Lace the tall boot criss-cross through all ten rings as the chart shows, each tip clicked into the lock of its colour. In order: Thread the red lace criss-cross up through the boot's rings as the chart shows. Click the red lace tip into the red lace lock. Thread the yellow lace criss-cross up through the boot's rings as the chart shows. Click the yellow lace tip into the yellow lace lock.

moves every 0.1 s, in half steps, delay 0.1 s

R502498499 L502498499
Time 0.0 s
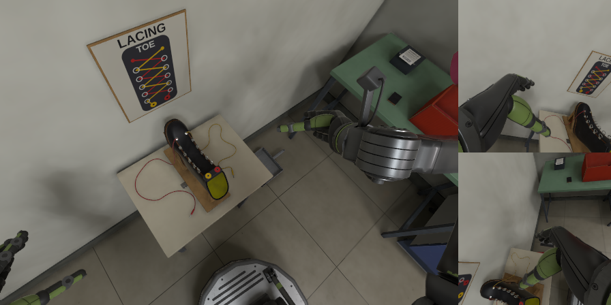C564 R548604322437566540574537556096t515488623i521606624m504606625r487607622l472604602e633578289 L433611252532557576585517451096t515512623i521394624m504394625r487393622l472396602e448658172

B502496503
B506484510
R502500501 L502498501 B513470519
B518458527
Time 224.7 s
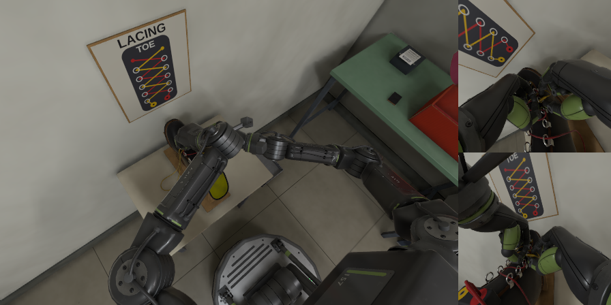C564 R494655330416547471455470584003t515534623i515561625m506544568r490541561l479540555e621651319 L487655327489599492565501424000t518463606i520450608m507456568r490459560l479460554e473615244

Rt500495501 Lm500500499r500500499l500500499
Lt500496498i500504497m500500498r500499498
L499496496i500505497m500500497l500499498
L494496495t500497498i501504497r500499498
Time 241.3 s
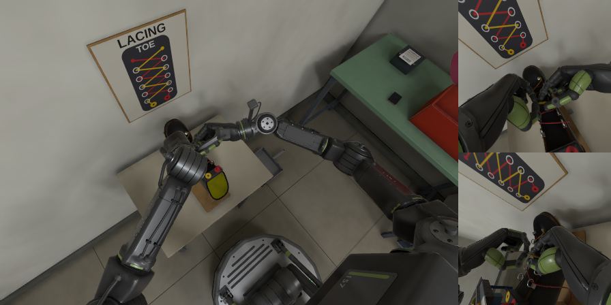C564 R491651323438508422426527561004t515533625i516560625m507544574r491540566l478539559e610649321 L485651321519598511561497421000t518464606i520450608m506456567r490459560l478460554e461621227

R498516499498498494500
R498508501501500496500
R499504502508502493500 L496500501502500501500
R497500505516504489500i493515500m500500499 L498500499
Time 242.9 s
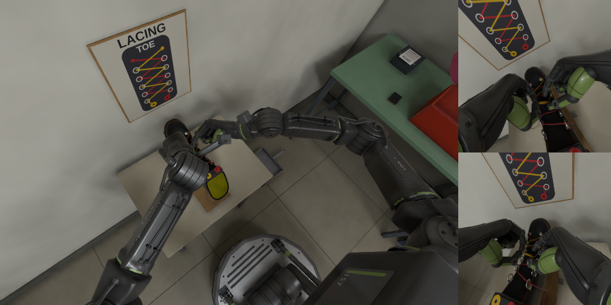C564 R492652324440558444438512578007t515532625i515566626m506544574r491540566l478539559e612631330 L484651321515598516561504421000t518464606i520450608m506456567r490459560l478460554e460622225

R499496498i500496499
hold
Ri500498500 L501496498
L505494496
R499498496i500499500 L505494496
L503496497
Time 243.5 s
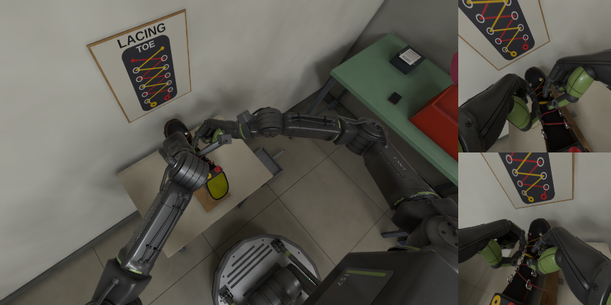C564 R491651324440557444438512578005t515532625i515562626m506544574r491540566l478539559e612631330 L484651321515598516561504421000t518464606i520450608m506456567r490459560l478460554e460622225

hold
hold
R499500498504498501500
R499502496506498500500
R496504493509496502500
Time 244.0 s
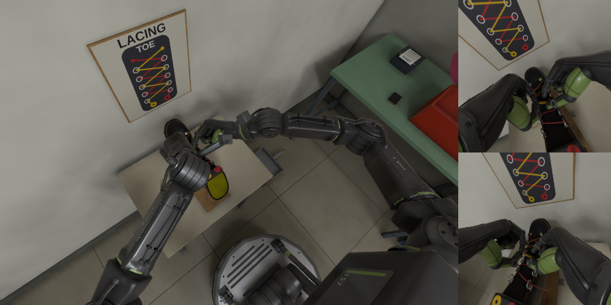C564 R491652324440558444438511578005t515533625i515561625m506544574r491540566l478539559e612631330 L484650321515598516561504421000t518464606i520450608m506456567r490459560l478460554e460622225

R493506492509494502500
R494504495506496500500
R499502496504498501500
hold
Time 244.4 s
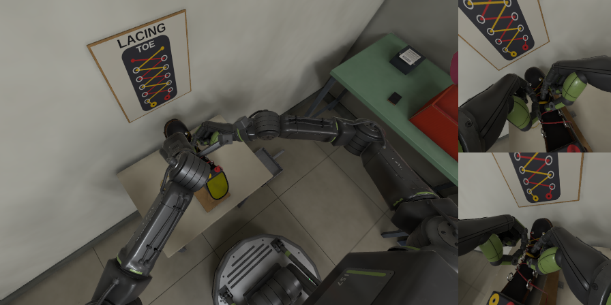C564 R490653323442561446436506576005t515533625i515561625m506544574r491540566l478539559e610632330 L484650321515598516561504421000t518464606i520450608m506456567r490459560l478460554e460622225

hold
Rt499499500
hold
Rt499504500i501495500
hold
Rt499504500i500495500
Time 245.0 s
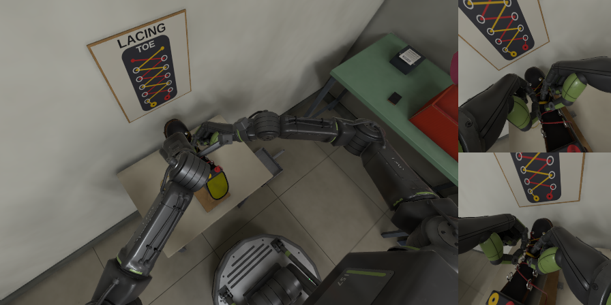C564 R490653323442561446435505576001t516535624i516559626m506544574r491540566l478539559e611632330 L484650321515598516561504421000t518464606i520450608m506456567r490459560l478460554e460622225

R500498500t499505500i500495500
Rt499505500i500495500
Rt499501500i500497500
Rt500502499i501498499m500500499l501500499
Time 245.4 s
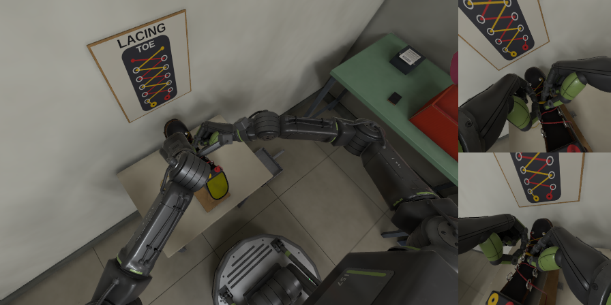C564 R490653323442561446435505576000t516538625i516556626m506544574r491540566l478539559e611632330 L484650321515598516561504421000t518464606i520450608m506456567r490459560l478460554e460622225

Rm500500498r500500499
Rr499500498
Ri500498499m500500498l500500499
hold
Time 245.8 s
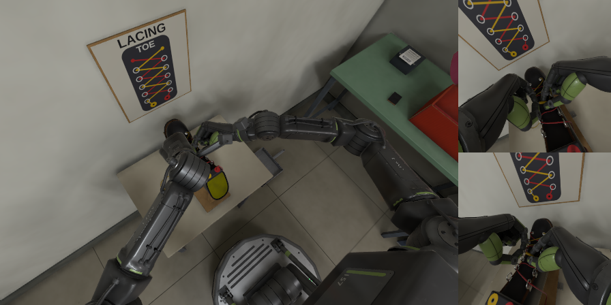C564 R490653323442561446435505576000t516537625i517556626m506544572r490540564l479539558e611632330 L484650321515598516561504421000t518464606i520450608m506456567r490459560l478460554e460622225

hold
hold
hold
R502500499
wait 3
Rt499504499i501496499m500500499r500500499l500500499 Lt501499499i500501499
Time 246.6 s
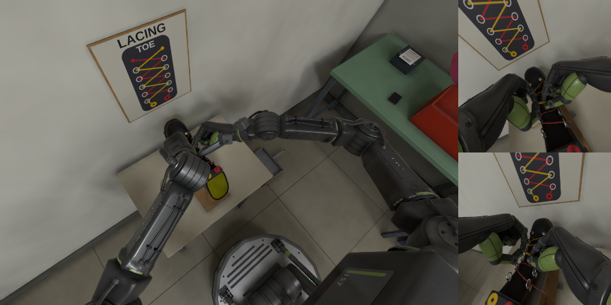C564 R490653323442561446435505576000t516537625i516556626m506544571r490540564l479539558e611632330 L484650321515598516561504421000t518464606i520450608m506456567r490459560l478460554e460622225

Rm500500498r500501498l500500498 Lt499500500i500501500
Rt499505498 Lt500502500i500498500
Rm500500498r500501498 Lt500505500i500496500
Ri500495498l501501499 Lt500507501i499488500m500500503r500500502l500500502
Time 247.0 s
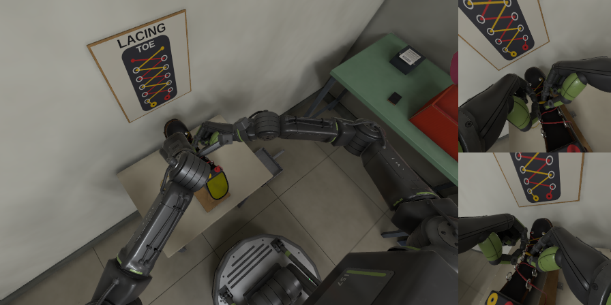C564 R490654323442561446435505576000t516538625i517555626m506544570r490541562l478540556e611632330 L484650321515598516561504421000t518464606i520449608m506456567r490459560l478460554e460622225

Lt500503500m500501505r500500503
Lm500500505r500499503
Li499498500m500500504r500500502l500500502
Lt500499500r500500502
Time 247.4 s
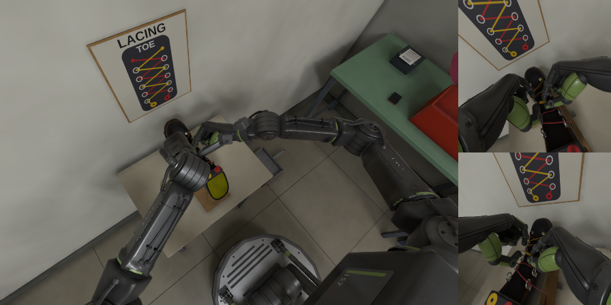C564 R490654323442561446435505576000t516538624i516555625m506544569r490541561l479540555e611632330 L484650321515598516561504421006t518468606i519438608m506456572r490458563l478460556e460622225

Lm500500502
L499496498r500500502l500500502
L499496496r500501501
R499496498501500498500 L496496495502500499500r500501502l501501502
R499496498502500493500 L493496492505500494500
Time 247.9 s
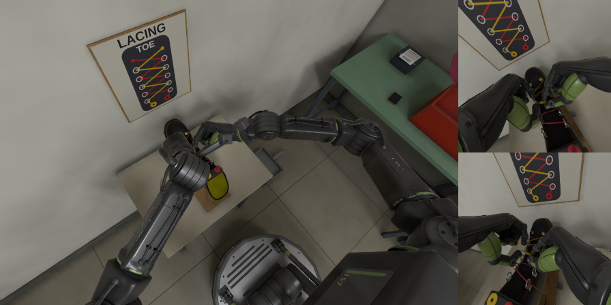C564 R490654323442561446435505576000t516538624i516555625m506544569r490541561l479540555e611632330 L484650321515598516561504421006t518468606i518438608m506456574r490459565l478460558e460622225

R499494496504500486500 L491496490507500489500
R499492496506498479500 L492500488510500484500
R499490496506498473500 L492506488514500477500
R499490496509500468500 L492510488519500471500
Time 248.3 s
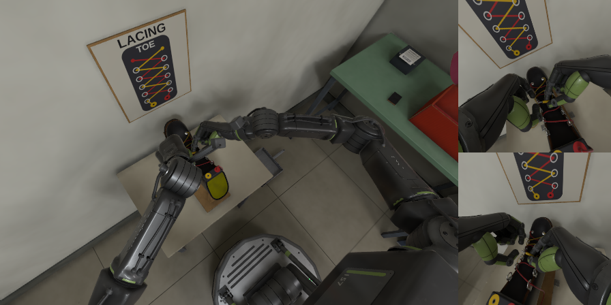C564 R490653323448568448436510576000t516538624i516555625m506544569r490541561l479540555e608628331 L483650319521595521561504421005t518468606i518438608m506456574r490460566l479461559e458624221

R499490496510500464500e449450505 L495512489520500469500
R497488497512500463500e446446502 L495512489521500466500
R497490497512498463500 L497514489521500466500
R497492497510498464500 L497514489521502466500
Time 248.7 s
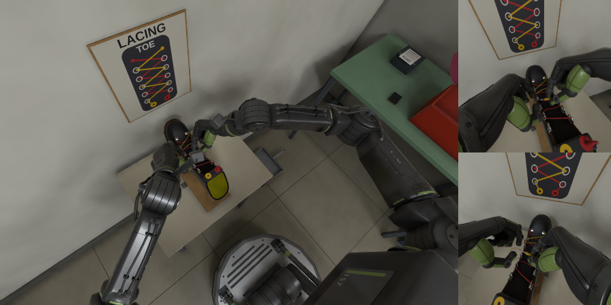C564 R490652323468582453439520577000t515538624i516555625m506544569r490541561l479540555e598619332 L482652318542584534562501421005t518468606i518438608m506456574r490460566l479461559e457631210

R497490497510500464500 L497514490520502469500
R499490496512500463500 L497514490520500469500
R499492496512498463500 L498512492517500472500e505522467
R497492497510498464500 L498510494514500477500e503514476
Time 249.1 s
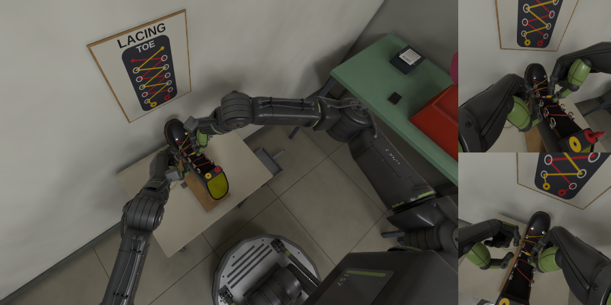C564 R490651323492591460446530579000t515538624i516555625m506544569r490541561l479540555e585610329 L482655316561566545561498420005t518468606i518438608m506456574r490460566l479461559e457639200

R497492497510500464500 L499506496510500484500
R497492497510500464500 L501504496506500492500
R499496496510500464500 L504498499503500497500
R499498498510498466500 L504498499
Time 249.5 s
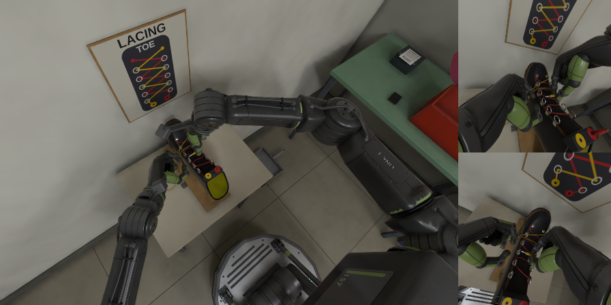C564 R490650323518592466455538581000t515538624i516555625m506544569r490541561l479540555e570603322 L481657315568554549560497420005t518468606i518438608m506456574r490460566l479461559e458641196

R499498498510498470500
R501500498508500477500
R501502498504500486500
R502504499503500495500
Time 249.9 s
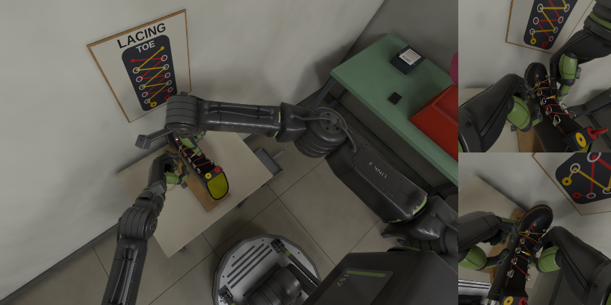C564 R491650322539588472464542583000t515538624i516555625m506544569r490541561l479540555e558600312 L481657315569553549560497420005t518468606i518438608m506456574r490460566l479461559e458641196

R504502499501500498500
R504500499
hold
hold
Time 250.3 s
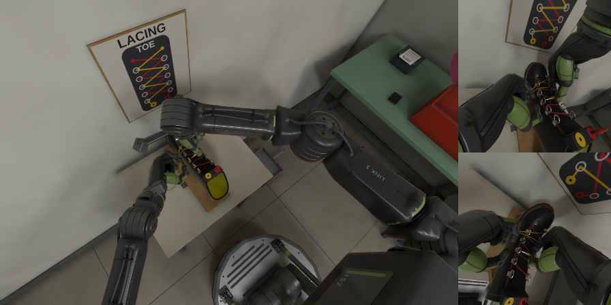C564 R491651322542587473465543583000t515538624i516555625m506544569r490541561l479540555e557600310 L482657315569554549560497420005t518468606i518438608m506456574r490460566l479461559e458641196

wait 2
R504498501 L504498501
hold
R504498501 L504498501
hold
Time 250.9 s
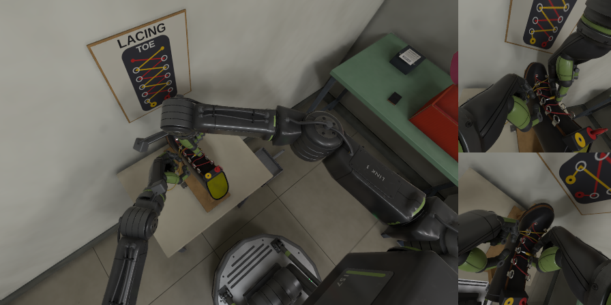C564 R491651322542587474465542583000t515538624i516555625m506544569r490541561l479540555e557600311 L482657315569553549560497420005t518468606i518438608m506456574r490460566l479461559e458641196

hold
R502498499499500504500
R502496499497500505500
R501496498497500505500
R499498496497500505500t501505499i500496499
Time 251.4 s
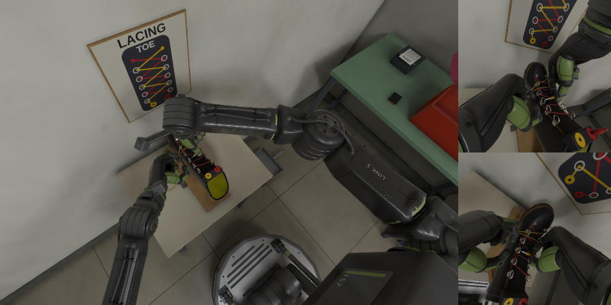C564 R491651323540587473464543583000t515538624i516555625m506544569r490541561l479540555e558600312 L482657315569553549560497420005t518468606i518438608m506456574r490460566l479461559e458642196

R496502493
R491504490
R488506487
R488506487
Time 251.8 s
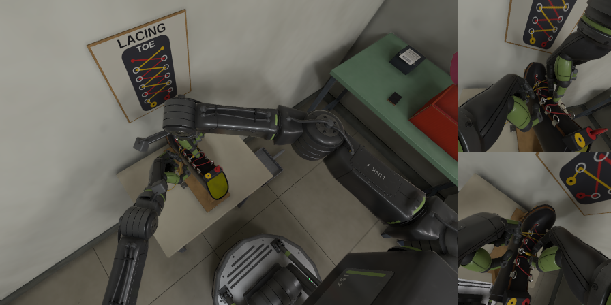C564 R489652321539588472463543583000t516538624i516555626m506544569r490541561l479540555e557601311 L482657315569553549560497420005t518468606i518438608m506456574r490460566l479461559e458642196

R491504490
R494504493
hold
hold
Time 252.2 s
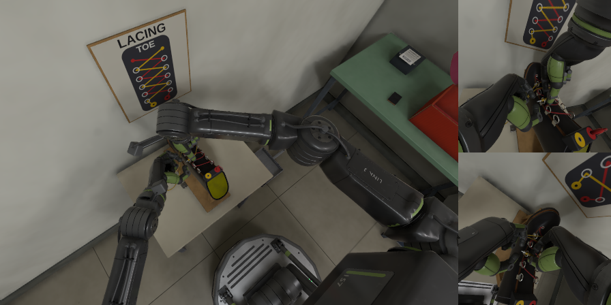C564 R487653319539588472463543583000t516538625i516555625m506544569r490541561l479540555e555601308 L482657315569554549560497420005t518468606i518438608m506456574r490460566l479461559e458642196

hold
L504498501495500506500
L505496503491500511500
L508494506485502519500
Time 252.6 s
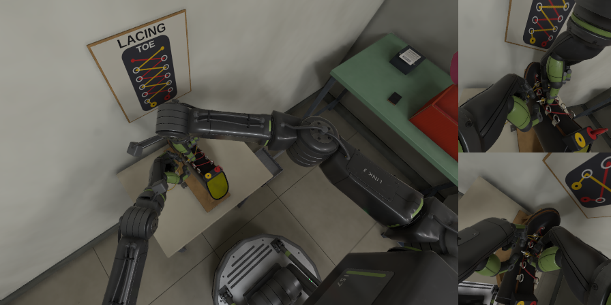C564 R487653319539588472463543583000t516538625i516554625m506544569r490541561l479540555e555601308 L482657315568555549560496420005t518468606i518438608m506456574r490460566l479461559e458641197

L511494507481502527500
L511496507478500530500
L510496505479500527500
L507496504485502519500
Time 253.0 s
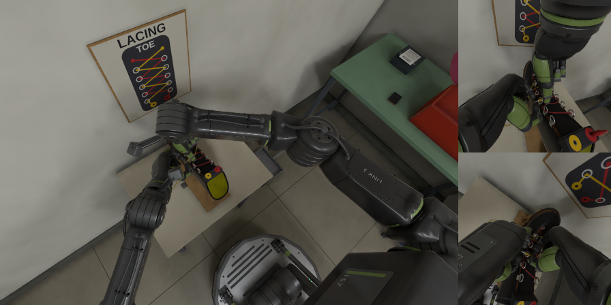C564 R487653319539588472463543583000t516538625i516554625m506544569r490541561l479540555e554601308 L483657317557572540560496420005t518468606i518438608m506456574r490460566l479461559e457637204

L505496503491502513500
hold
L504496499499500502500
hold
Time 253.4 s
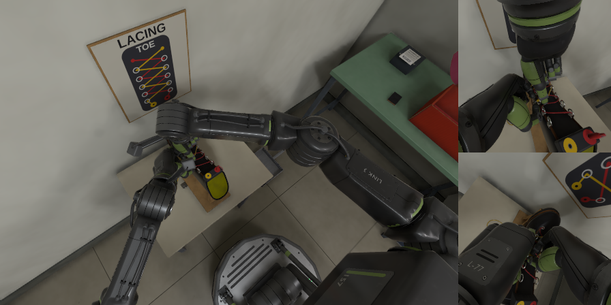C564 R487653319539588472463543583000t516538625i516554625m506544569r490541561l479540555e554601308 L483657317549580534560497420005t518468606i518438608m506456574r490460566l479461559e457634208

hold
Lt500495500i500505500
hold
Li501505500
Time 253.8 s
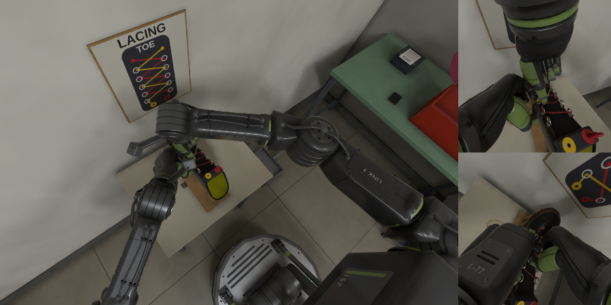C564 R487653319539588472463543583000t516538625i516554625m506544569r490541561l479540555e554601308 L484657317549581533560496420002t518466607i518441608m506456574r490460566l479461559e457634208

Li501505500
Li501505500
Lt500499500i500505500
Lt500498500
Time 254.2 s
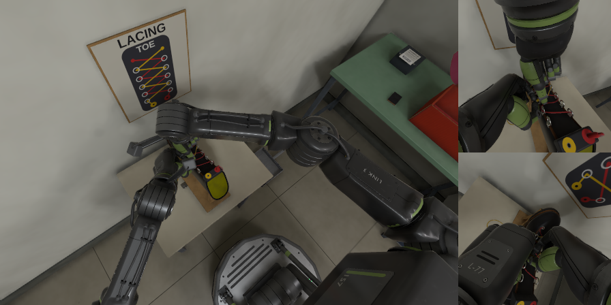C564 R487653319539588472463543583000t516538625i516554625m506544569r490541561l479540555e554601308 L484657317549581533560496420000t518463606i519447608m507456574r490460566l479461559e457634208

Lt500496500i500501500
Lt500496500
Lt500499499i501503498r500500499
Lt500498497i501506496m500500497r500500497l500500498
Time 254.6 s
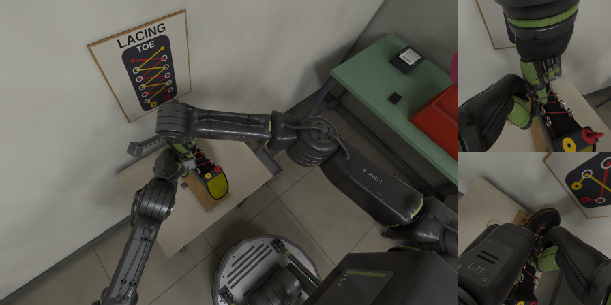C564 R487653319539588472463543583000t516537625i516554625m506544569r490541561l479540555e554601308 L484657317549580533560496420000t517461607i519447609m507456574r490460566l479461559e457634208

hold
Lt501496498m500500497r500500497l501500497
Lt501497499i501504498m500500497r500500497
Lt501498499m500500497l500500498
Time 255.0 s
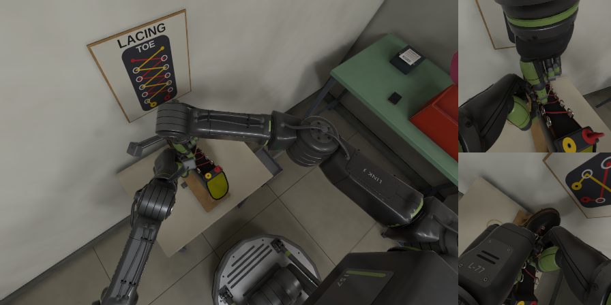C564 R487653319539588472463543583000t516537625i516554625m506544569r490541561l479540555e554601308 L484657317549581533560496420000t517462606i519448608m507456571r490460563l479461557e457634208

Lm500500497r500499498l500499498
Lt500498499
Rt501504499i500498500
Rt500501500i500499500
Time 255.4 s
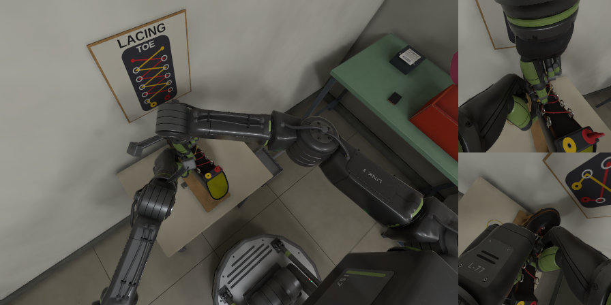C564 R487653319539588472463543583000t516537625i516554625m506544569r490541561l479540555e554601308 L483657317549581533560496420000t518462606i519448609m507456568r491459561l479460555e457634208

Rt500499500i500501500
Rt500497500i499504500
Rt500496500i499506500
Rt500496499i499508500m500500502r500500502l500500502
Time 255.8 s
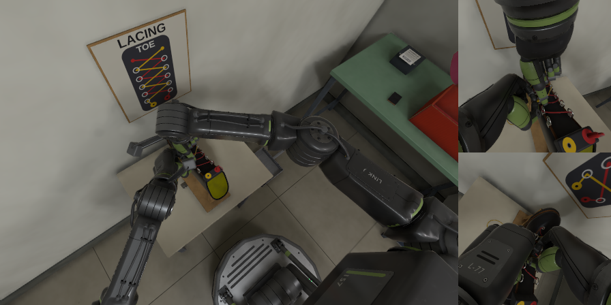C564 R487653319539588472463543583000t515534625i516554625m506544569r490541561l479540555e554601308 L484657317549580533560496420000t518462606i519448608m507456568r491459561l479460555e457634208

Rt500498499i499509500m500499503r500499503
Ri499510501m500499504
Ri499510502m500500502r500499503l500500502
Rt500501500m500500503l500499502
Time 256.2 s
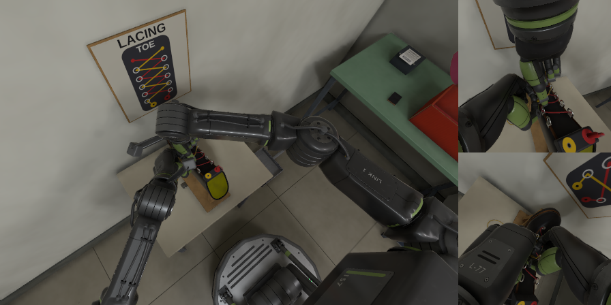C564 R487653319539588472463543583003t515533624i516558623m506543572r490540564l479540557e554601308 L484657317549581533560496420000t518462606i519449608m507456568r491459561l479460555e457634208

Rt500505499i499501501m500501500r500500501
Rt501508498i500498499m500500497r500500497l501500498
hold
Rt499496501i499504502m500500502r500500501l500500501 L500498500
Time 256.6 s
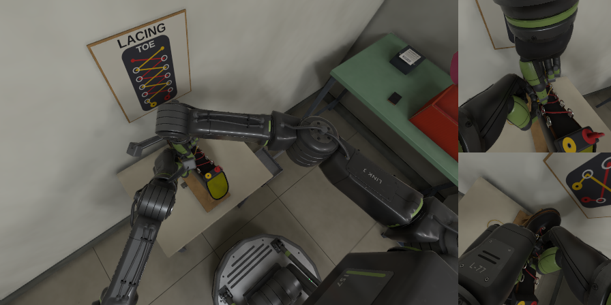C564 R487653319539588472463543583000t515537623i516557623m506544572r490540564l479540558e554601308 L483657317549581533560496420000t518462606i519448609m507456568r491459561l479460555e457634208

Rt500494502m500500502r500500502l500500502 L499500496
Rt500498501i499506502m500500503r500500503l500499502 L496502493
R504498501t500498501 L490506488
R504494501t500499500i499506502 L482506482497498503500
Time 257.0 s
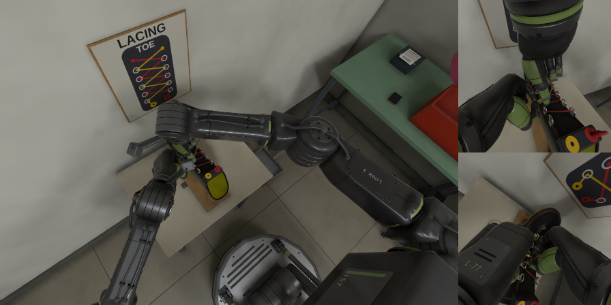C564 R487653319539588472463543583002t515533624i516557624m506544574r490540566l479539559e554601308 L483658316549580533560496420000t518462606i519449608m507456568r491459561l479460555e457634207

R504488501i499506502 L478504475493498506500
R507482502i499506502 L472496469489496512500
R509476503499500502500i499502500 L468492462482494518500
R512476505498502509500i500499500e523484522 L465486458480494523500
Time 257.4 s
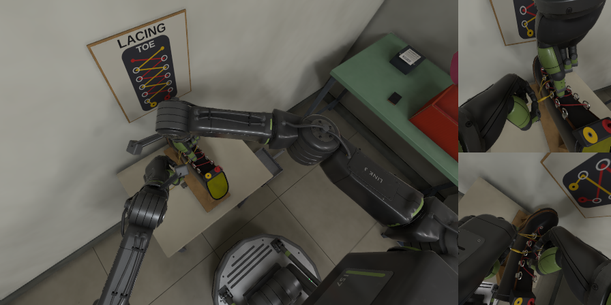C564 R487650319539588472463543583006t515532624i515563626m506544574r490540566l479539559e555600309 L476659310543585529563495422000t518462606i520449608m507456568r491459561l479460555e455633203

R517478507498502515500 L461482455478494525500
R524486511499504523500 L455480449481494520500e485464477
R529494514497506530500 L447480443487494512500e485468458
R533498513496506535500 L439478435497496503500e487478431
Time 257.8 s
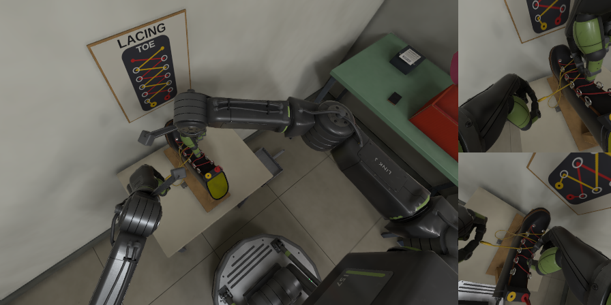C564 R490647321526592470460538583005t515532624i515562626m506544574r490540566l479539559e563598317 L466656299528594518567495426000t518462606i520449608m507456568r491459561l479460555e452626200

R533500513496506537500 L432476428505498494500e492482411
R536500514496508537500 L428476421511498488500e498482396
R536502514496508537500 L426474422516498485500e505478398
R536502514497506539500 L424474421516498485500
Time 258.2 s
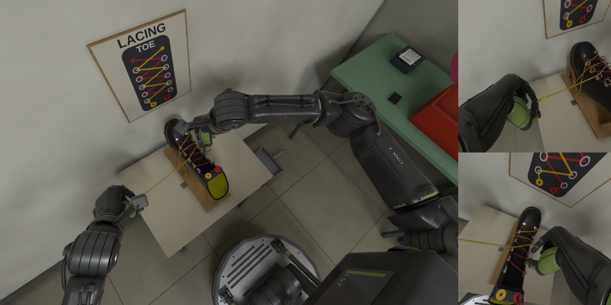C564 R496647324499594467455529585005t515532624i515562626m506544574r490540566l479539559e582603329 L451651283532592523568495427000t518462606i520449608m507456568r491459561l479460555e450621182

R534502515497506539500 L422476421516498485500
R534504517494506537500 L422476421516498485500
R534506515494506537500 L424476423516498485500
R534504515496506537500 L433478430514500485500
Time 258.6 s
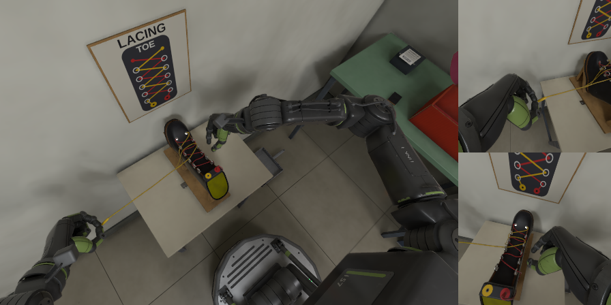C564 R502648327471589465452518586005t515532624i515562626m506544574r490540566l479539559e602611334 L434646267542584535569496428000t518462606i520449608m507456568r491459561l479460555e454616162

R531504514498506534500 L445482441511500488500
R526502511498506528500 L463486459508500491500
R519502507498504520500 L478490475505500494500
R509500503499502511500 L490494486
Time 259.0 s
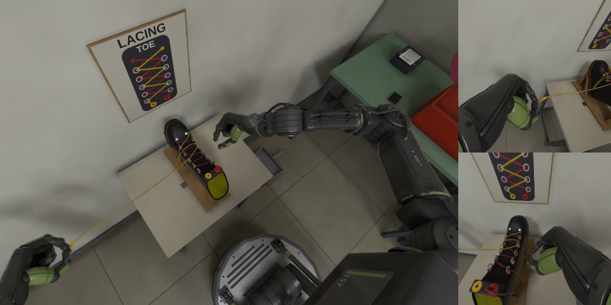C564 R507649330450579465453509588005t515532624i515562626m506544574r490540566l479539559e618618334 L424643256548577541569496427000t518462606i520449608m507456568r491459561l479460555e456613154

R504500501499500504500
hold
R504498501
hold
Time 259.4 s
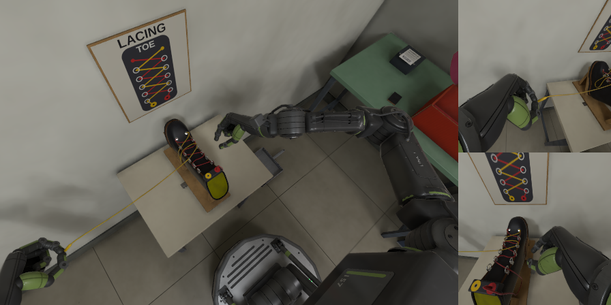C564 R507649330447577465453508588005t515532624i515562626m506544574r490540566l479539559e621620333 L423642255549577541569495428000t518462606i520449608m507456568r491459561l479460555e457613154

hold
hold
hold
hold
